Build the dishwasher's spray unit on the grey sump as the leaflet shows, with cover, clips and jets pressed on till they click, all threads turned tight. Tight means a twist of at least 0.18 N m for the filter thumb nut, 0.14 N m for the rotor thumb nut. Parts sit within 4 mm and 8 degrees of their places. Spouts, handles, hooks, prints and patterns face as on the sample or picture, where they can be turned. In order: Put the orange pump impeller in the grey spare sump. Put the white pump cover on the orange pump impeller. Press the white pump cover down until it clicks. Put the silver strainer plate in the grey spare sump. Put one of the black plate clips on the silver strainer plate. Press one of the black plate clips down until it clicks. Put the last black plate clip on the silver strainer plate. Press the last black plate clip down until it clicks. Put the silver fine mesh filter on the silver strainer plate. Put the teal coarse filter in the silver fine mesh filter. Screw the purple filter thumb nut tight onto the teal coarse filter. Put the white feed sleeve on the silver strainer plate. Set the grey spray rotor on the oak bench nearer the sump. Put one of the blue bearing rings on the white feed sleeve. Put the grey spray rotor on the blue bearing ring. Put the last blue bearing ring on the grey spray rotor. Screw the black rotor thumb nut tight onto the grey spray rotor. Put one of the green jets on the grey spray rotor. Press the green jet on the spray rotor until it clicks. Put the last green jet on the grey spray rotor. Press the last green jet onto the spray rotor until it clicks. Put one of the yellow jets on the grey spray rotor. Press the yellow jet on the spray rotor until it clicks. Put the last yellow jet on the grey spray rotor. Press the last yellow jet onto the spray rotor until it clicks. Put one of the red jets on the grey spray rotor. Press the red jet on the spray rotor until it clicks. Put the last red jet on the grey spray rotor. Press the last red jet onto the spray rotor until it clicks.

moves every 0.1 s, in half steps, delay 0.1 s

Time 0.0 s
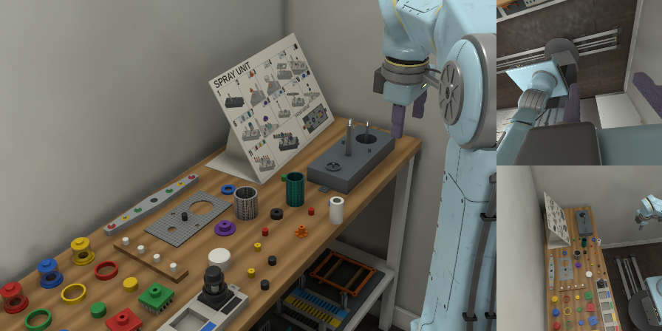C532 R554610440500600499561500579072e554553357

hold
B500497500
B500490500
B500481500
B500471500
B500461500
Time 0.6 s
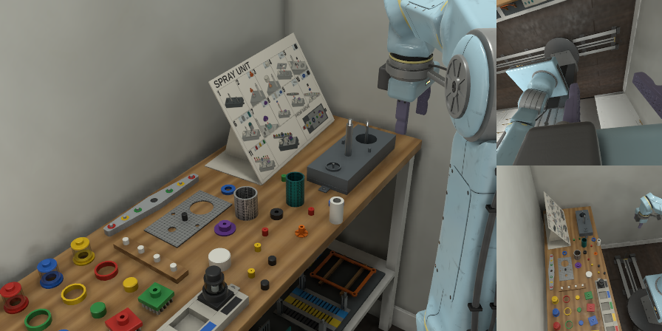C532 R559610445500600500561500580072e559553363

B500453500
B500447500
B500442500
B500437500
B500435501
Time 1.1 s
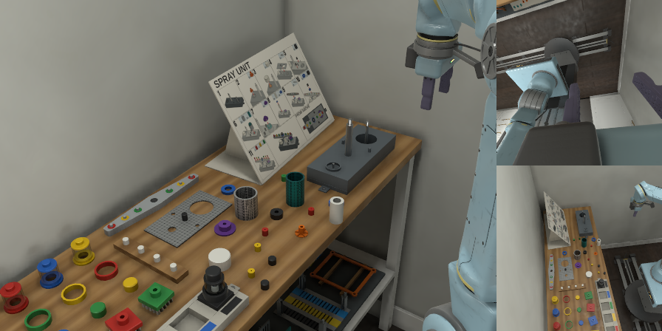C532 R577610469500600499561500579072e577553387

B500434501
B499435500
B499437500
B500440500
B500444500
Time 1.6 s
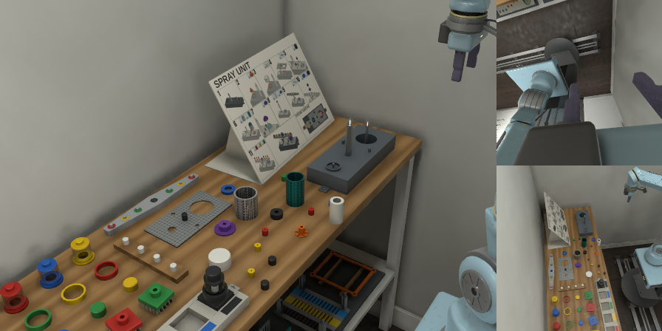C532 R598610497500600499561500580072e598553414

B500450500
B500458500
B500467500
B500475500
B500484500
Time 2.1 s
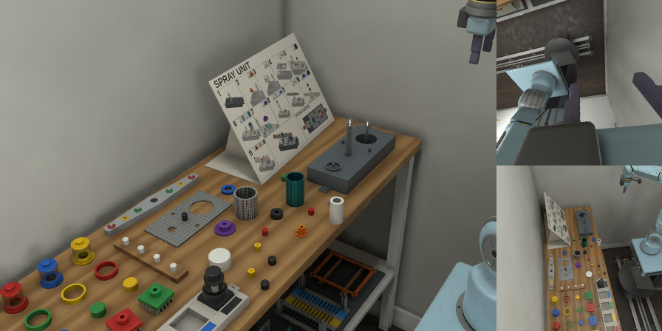C532 R612610514500600499561501580072e611553432

hold
hold
hold
hold
hold
hold
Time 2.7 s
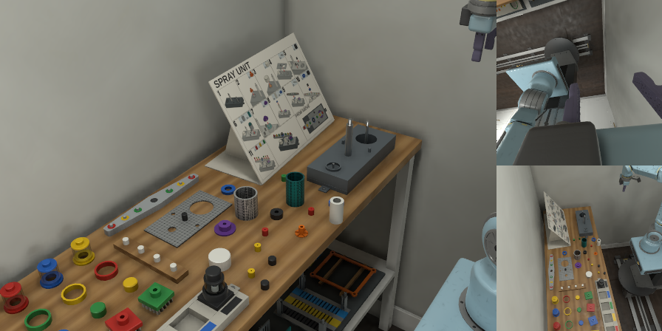C532 R612610515500600499561500580072e612553433

R484510497500504500500
R465524494500508500500
R443542488500512500500
R429556485500516500500
R422562484500516500500
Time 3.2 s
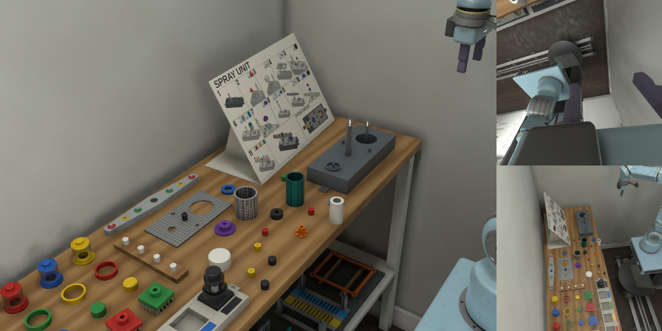C532 R601618513500600499567500574072e611553432

R420564484500516500460
R422564482500518500460
R422562484500518500460
R420564484500518500460
R422564484502516502500
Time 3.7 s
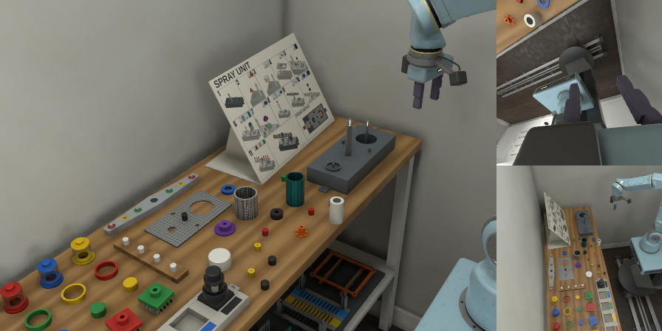C532 R579636508501600499578500562037e607554437

R424562484502516502500
R422562484500518500500
R422562484500518500500
R422564484500518500500
R422564484500518500500
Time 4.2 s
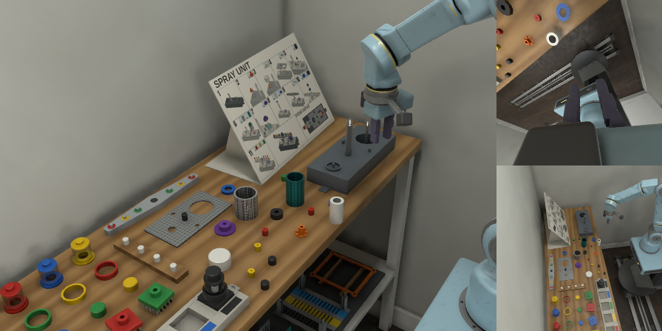C532 R558654503500600500587500548024e596556447

R422564484500516500500
R422562484502516502500
R422562484502518502500
R420564484500518500500
R422564484500516500500
